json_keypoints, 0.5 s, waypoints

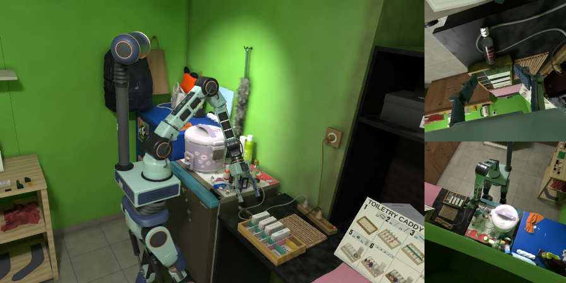R 449 -200 60, 0 -61 -79, 100 0 1, 99. Base. Camera -548 -1209 920, 55 75 -38, 82 -56 8
{"arm": {"points": [448.9, -126.4, 155.1, 389.8, -200.3, 60.2, 509.1, -200.1, 60.8]}, "base": [0.0, 0.0, 0.000]}

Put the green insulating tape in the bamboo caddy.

{"arm": {"points": [449.2, -127.1, 154.9, 390.1, -200.8, 59.9, 509.4, -200.7, 60.4]}, "base": [-0.1, 21.4, 0.002]}
